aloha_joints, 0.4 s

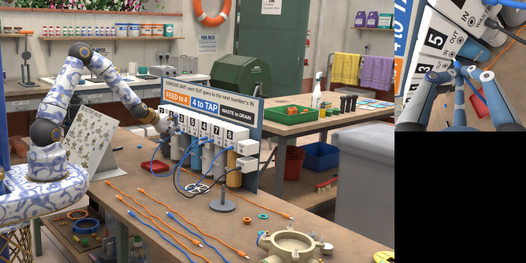R joints -27 30 -35 119 -32 -30 -141, 669 -1 215, 86 6 -51, -51 -4 -86, 2, tips 0 -7 145, 9 4 147, -10 4 147. Torso joints 517. Base. Camera -475 -1553 741, 61 75 -26, 78 -62 4
[-0.471, 0.516, -0.613, 2.081, -0.563, -0.524, -2.464, 0.02, 0.000, -0.007, 0.145, 0.009, 0.004, 0.147, -0.010, 0.004, 0.147, 0.517, 0.000, 0.000, 0.000]

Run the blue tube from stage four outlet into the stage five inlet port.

[-0.445, 0.547, -0.587, 2.019, -0.587, -0.491, -2.421, 0.00, 0.000, -0.005, 0.144, 0.002, 0.002, 0.143, -0.002, 0.001, 0.143, 0.517, 0.000, 0.000, 0.000]
